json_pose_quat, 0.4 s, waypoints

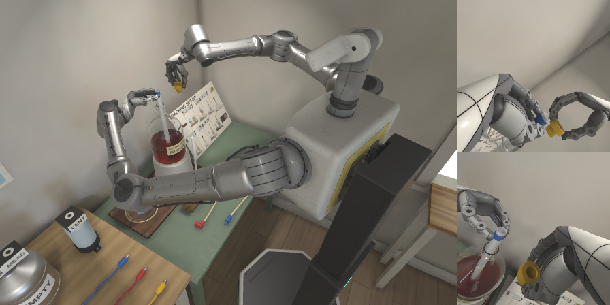R 731 62 530, 0 0 -100, 97 26 0, 34, tips 14 24 134, 25 74 135, 7 74 136, -11 68 132. L 746 170 513, -27 -96 1, -96 27 -2, 13, tips 16 -34 134, 25 -64 136, 6 -63 135, -11 -60 131. Base. Camera -186 598 1107, 54 -49 -69, -67 -74 0
{"right": {"position": [0.731, 0.062, 0.530], "rotation": [0.002, -0.609, -0.793, -0.001], "gripper": 0.034, "thumb": [0.014, 0.024, 0.134], "index": [0.025, 0.074, 0.135], "middle": [0.007, 0.074, 0.136], "ring": [-0.011, 0.068, 0.132]}, "left": {"position": [0.746, 0.170, 0.513], "rotation": [0.562, 0.421, -0.565, 0.432], "gripper": 0.013, "thumb": [0.016, -0.034, 0.134], "index": [0.025, -0.064, 0.136], "middle": [0.006, -0.063, 0.135], "ring": [-0.011, -0.060, 0.131]}, "base": [0.000, 0.000, 0.000]}

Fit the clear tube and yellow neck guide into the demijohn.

{"right": {"position": [0.732, 0.062, 0.529], "rotation": [0.005, -0.613, -0.790, 0.000], "gripper": 0.019, "thumb": [0.014, 0.042, 0.130], "index": [0.023, 0.062, 0.132], "middle": [0.006, 0.068, 0.134]}, "left": {"position": [0.746, 0.170, 0.511], "rotation": [0.563, 0.421, -0.565, 0.433], "gripper": 0.015, "thumb": [0.016, -0.033, 0.134], "index": [0.025, -0.065, 0.136], "middle": [0.006, -0.064, 0.135], "ring": [-0.011, -0.061, 0.131]}}
